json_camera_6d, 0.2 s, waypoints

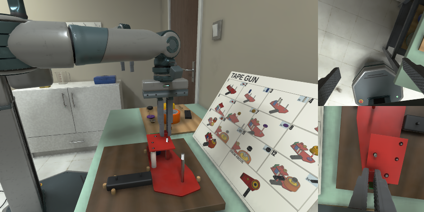R 20 81 525, 2 95 30, -99 7 -15, 11. L -224 -258 1164, 3 95 30, 60 22 -77, 128. Base. Camera 334, -3 -95 -30
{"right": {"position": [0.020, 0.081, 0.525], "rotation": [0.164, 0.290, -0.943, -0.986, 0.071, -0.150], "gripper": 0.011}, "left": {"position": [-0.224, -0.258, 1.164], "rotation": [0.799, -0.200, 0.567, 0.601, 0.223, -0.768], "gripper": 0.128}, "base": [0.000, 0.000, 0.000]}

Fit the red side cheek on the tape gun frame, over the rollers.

{"right": {"position": [0.020, 0.083, 0.526], "rotation": [0.164, 0.290, -0.943, -0.986, 0.072, -0.149], "gripper": 0.000}, "left": {"position": [-0.224, -0.258, 1.164], "rotation": [0.799, -0.199, 0.567, 0.601, 0.223, -0.768], "gripper": 0.128}, "base": [0.000, 0.000, 0.000]}
